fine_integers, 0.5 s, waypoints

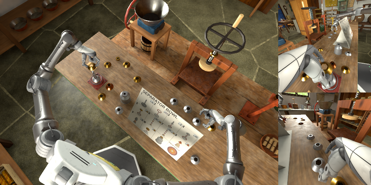R 631 -444 43, -27 42 -87, 86 51 -2, 38, tips 13 13 128, 16 88 129, 7 47 80, -11 43 71. L 610 374 175, -44 -24 -87, -51 86 2, 31, tips 14 -18 125, 16 -82 124, 7 -48 68, -11 -47 60. Base. Camera 173 -191 1155, 37 18 -91, 43 -90 0
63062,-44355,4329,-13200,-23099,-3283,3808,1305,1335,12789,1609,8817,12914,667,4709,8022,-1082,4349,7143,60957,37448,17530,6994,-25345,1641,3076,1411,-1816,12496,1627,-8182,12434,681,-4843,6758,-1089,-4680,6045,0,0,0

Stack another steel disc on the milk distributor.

61684,-42382,373,-13092,-23143,-3253,3466,1405,1734,12389,1609,8517,12614,668,4710,8033,-1084,4348,7153,58822,36167,11436,6990,-25329,1654,1566,1601,-4578,11637,2046,-5601,11466,681,-4845,6751,-1088,-4687,6047,-5,3,0
